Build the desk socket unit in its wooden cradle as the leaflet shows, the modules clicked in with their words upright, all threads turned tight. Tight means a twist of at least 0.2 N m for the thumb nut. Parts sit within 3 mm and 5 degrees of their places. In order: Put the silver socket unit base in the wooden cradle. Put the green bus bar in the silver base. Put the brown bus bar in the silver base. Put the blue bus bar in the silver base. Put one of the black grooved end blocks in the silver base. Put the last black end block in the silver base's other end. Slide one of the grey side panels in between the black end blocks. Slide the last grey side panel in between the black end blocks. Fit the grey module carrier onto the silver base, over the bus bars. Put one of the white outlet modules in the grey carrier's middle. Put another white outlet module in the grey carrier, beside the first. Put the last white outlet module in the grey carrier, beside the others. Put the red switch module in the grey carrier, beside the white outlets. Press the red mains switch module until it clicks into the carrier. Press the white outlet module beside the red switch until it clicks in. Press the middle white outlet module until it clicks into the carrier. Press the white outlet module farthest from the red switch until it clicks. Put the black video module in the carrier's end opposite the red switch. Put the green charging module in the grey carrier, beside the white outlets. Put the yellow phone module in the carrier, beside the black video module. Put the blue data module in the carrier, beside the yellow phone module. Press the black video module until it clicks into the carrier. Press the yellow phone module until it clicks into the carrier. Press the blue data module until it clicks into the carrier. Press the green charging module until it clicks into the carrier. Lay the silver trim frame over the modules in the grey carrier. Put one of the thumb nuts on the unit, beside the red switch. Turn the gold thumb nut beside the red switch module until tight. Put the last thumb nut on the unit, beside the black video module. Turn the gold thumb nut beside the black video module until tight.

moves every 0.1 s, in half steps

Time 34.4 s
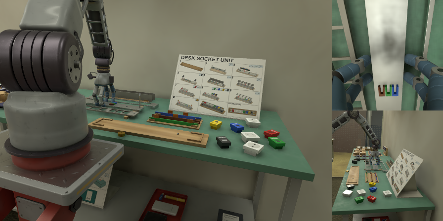C518 R429577505500600499532501595055t518465647i518536647m482536647r482464647e433447440

Rt500501500i500499500m500499500r500505500
Rt500501499i500498499m500498499r500501499
Rt500512497i500483496m500483496r500516496
Rt500524493i500467490m500467490r500531490
Rt500531489i500457483m500457483r500542483
hold
R500496500r500540484
R502482498
R506466494
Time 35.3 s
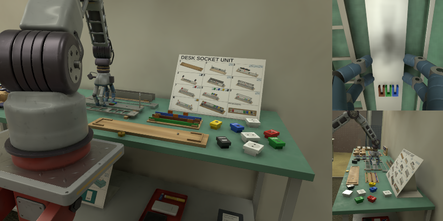C518 R429576505500600499532501595049t518468646i518533646m482533646r482468646e433447439

R519452477
R534450458
R552460431
R565476414
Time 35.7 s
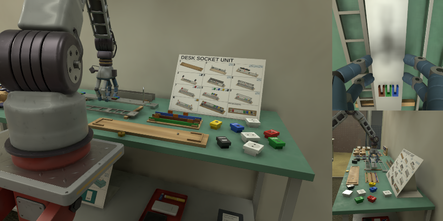C518 R435567497500600500532500595049t518468646i518533646m482533646r482468646e437438431

R572490402
R576496399
R578500395498498500500
R578498395
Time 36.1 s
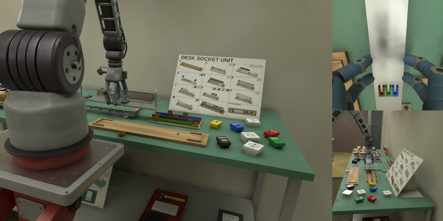C518 R450567477500600500532501595049t518468646i518533646m482533646r482468646e445429421

R576498395
R576498397
R578498397
R578498397500498498500
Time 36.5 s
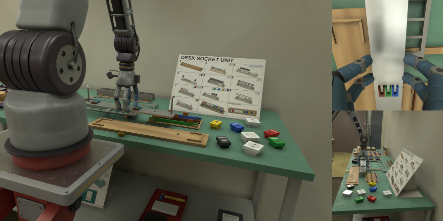C518 R466567456499600499531501595049t518468646i518533646m482533646r482468646e453423410

R576500399
R573502404
R563506418
R550514433
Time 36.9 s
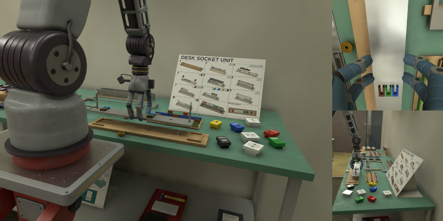C518 R480568437500600500530500595049t518468646i518533646m482533646r482468646e461420401

R534520456
R520522473
R509514489
hold
